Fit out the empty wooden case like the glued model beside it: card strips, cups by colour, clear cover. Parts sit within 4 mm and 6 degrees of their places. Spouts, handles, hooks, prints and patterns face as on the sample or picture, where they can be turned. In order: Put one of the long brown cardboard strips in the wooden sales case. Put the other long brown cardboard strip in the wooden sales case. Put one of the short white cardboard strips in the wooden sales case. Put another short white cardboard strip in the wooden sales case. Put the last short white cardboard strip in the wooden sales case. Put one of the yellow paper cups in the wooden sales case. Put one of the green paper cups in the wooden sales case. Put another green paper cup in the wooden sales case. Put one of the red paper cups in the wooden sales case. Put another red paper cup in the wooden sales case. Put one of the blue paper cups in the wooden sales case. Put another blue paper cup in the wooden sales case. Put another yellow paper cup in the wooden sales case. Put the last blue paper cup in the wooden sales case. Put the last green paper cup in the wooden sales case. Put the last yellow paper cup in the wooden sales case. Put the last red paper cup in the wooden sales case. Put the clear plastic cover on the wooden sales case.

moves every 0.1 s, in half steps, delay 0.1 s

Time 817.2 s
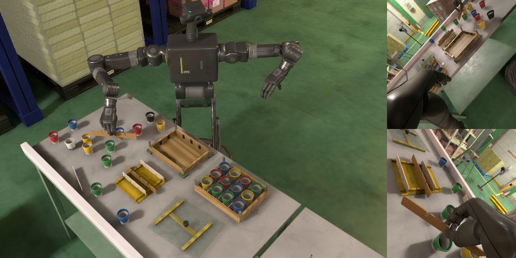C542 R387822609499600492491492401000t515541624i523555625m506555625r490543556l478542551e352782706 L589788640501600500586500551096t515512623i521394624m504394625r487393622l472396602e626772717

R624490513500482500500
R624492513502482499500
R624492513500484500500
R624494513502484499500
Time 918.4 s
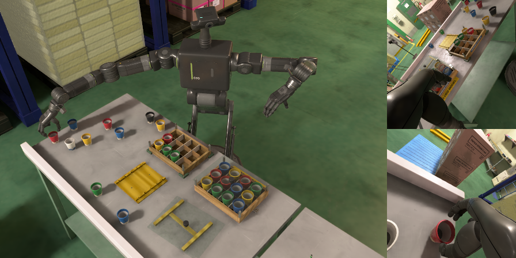C542 R293838628500600500414500449057t515511624i524582625m507583626r490541566l479539559e371786694 L589788603501600500594500534096t515512623i521394624m504394625r487393622l472396602e640772673

R500520500t500505500i500495500m500495500
Rt500505500i500495500m500496500
R502502499t500504500i500496500m500496500
Rt500504500i500496500m500495500
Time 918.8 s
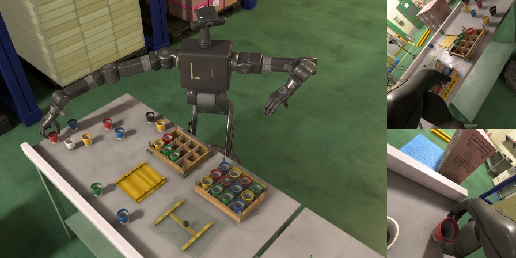C542 R293841628500600500414500449045t515516624i524577625m507577625r490541566l479539559e372788693 L589788603501600500594500534096t515512623i521394624m504394625r487393622l472396602e640772673

R503496501t500499500i500501500
R504476500500498500500t500503500i500499500m499500500
R514454498500494500500t501506499r500500498l500500498
R541430493500486500500t501507499i500498500m500499499r500500497
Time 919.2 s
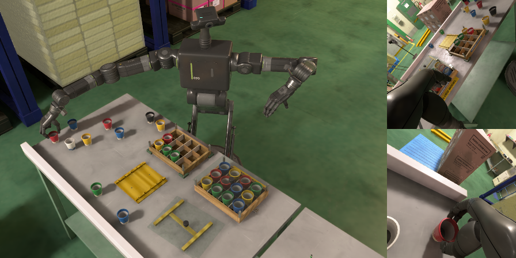C542 R293840628500600500414500448045t515516624i524576625m506575625r490541566l479539559e372787693 L589788603501600500594500534096t515512623i521394624m504394625r487393622l472396602e640772673

R571424492500482500500i500497500m500497499l500500497
R598430489500478500500t500504500r499500497
R612444487500476500500m500497500l501501498
R618456485500476500500r500501498
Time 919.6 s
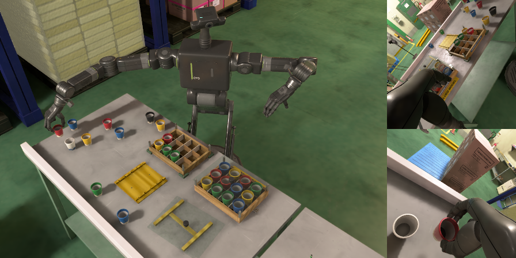C542 R306826627499600500421500438043t515518624i524575625m506575625r490541562l478540556e369783705 L589788604501600500594500534096t515512623i521394624m504394625r487393622l472396602e640772673

R621466481501476497500
R623472482501476497500
R625476481501476497500
R623480482499478498500t500505499i499497499m500497499r500500499l500500499
